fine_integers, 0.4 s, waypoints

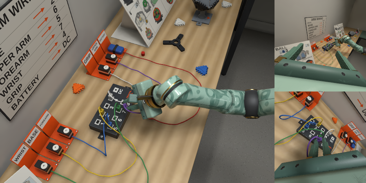R 621 -172 103, 70 -1 -71, 57 -59 57, 14. L 454 296 404, 65 -72 -24, -76 -63 -18, 110. Base. Camera 392 231 826, 25 -52 -82, -92 -39 -4
62147,-17197,10346,23358,11886,9566,1393,45402,29630,40380,19244,-10764,16347,11000,0,0,0

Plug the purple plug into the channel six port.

64948,-14792,8755,28176,2669,11839,0,45377,29622,40391,19232,-10765,16351,11000,-13,3,3
